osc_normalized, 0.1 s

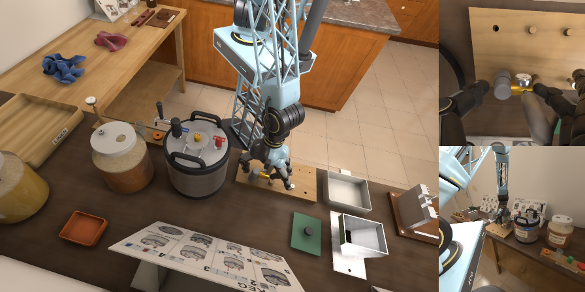R 299 508 88, -1 0 -100, -73 68 0, 72, tips 0 -49 176, 30 103 172, 0 46 178, -30 103 173. Base. Camera 665 782 763, -34 -51 -79, -88 47 7

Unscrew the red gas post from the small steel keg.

[-0.001, -0.003, 0.070, 0.000, 0.000, 0.000, -0.16, 0.000, 0.000, 0.000, 0.000, 0.022, -0.019, 0.000, 0.000, 0.000, 0.000, 0.016, -0.013, 0.000, 0.000, 0.000]
